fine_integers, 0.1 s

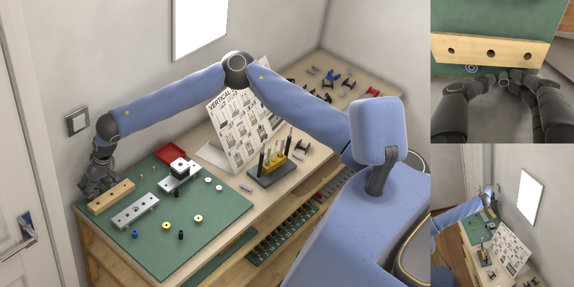R 910 216 892, 24 5 -97, -3 100 5, 27, tips 0 -26 177, 15 24 178, -15 24 178. Base. Camera -219 916 2334, 47 -56 -68, -73 -69 6
91029,21560,89230,-401,28977,740,2720,0,-2564,17668,1517,2408,17812,-1517,2403,17806,0,0,0

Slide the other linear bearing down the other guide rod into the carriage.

91030,21538,89288,-400,28978,739,2588,0,-2320,17667,1517,2164,17810,-1517,2159,17804,-2,-3,1
